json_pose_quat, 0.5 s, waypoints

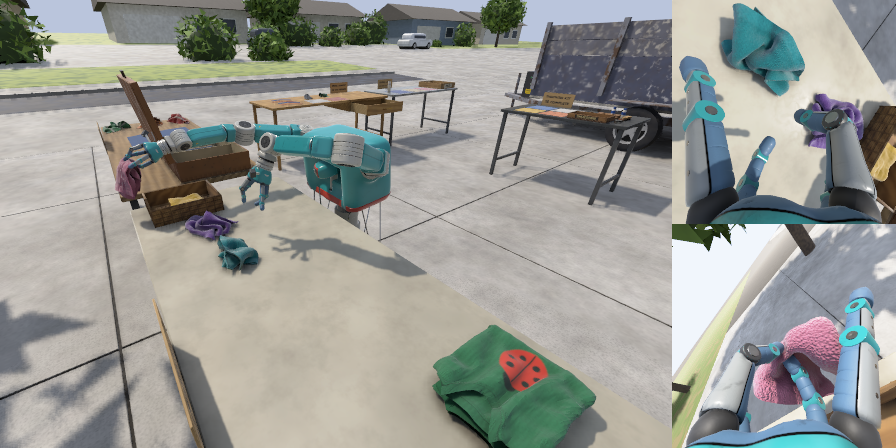R 863 -288 252, 97 -1 -24, -24 1 -97, 3, tips 0 -9 123, 85 0 118, 0 8 120, -83 0 119. L 548 156 162, 49 0 -87, 87 0 49, 34, tips 0 24 123, 92 0 112, 0 -23 123, -92 0 112. Base. Camera 892 1174 640, -50 -72 -49, -82 58 -1
{"right": {"position": [0.863, -0.288, 0.252], "rotation": [0.436, -0.552, 0.562, -0.435], "gripper": 0.003, "thumb": [0.000, -0.009, 0.123], "index": [0.085, 0.000, 0.118], "middle": [0.000, 0.008, 0.120], "ring": [-0.083, 0.000, 0.119]}, "left": {"position": [0.548, 0.156, 0.162], "rotation": [0.179, 0.685, 0.683, 0.181], "gripper": 0.034, "thumb": [0.000, 0.024, 0.123], "index": [0.092, 0.000, 0.112], "middle": [0.000, -0.023, 0.123], "ring": [-0.092, 0.000, 0.112]}, "base": [0.000, 0.000, 0.000]}

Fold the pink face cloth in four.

{"right": {"position": [0.871, -0.289, 0.249], "rotation": [0.446, -0.544, 0.553, -0.447], "gripper": 0.000, "thumb": [0.000, 0.008, 0.112], "middle": [0.000, -0.009, 0.109], "ring": [-0.085, 0.000, 0.117]}, "left": {"index": [0.096, 0.000, 0.108], "ring": [-0.096, 0.000, 0.108]}}
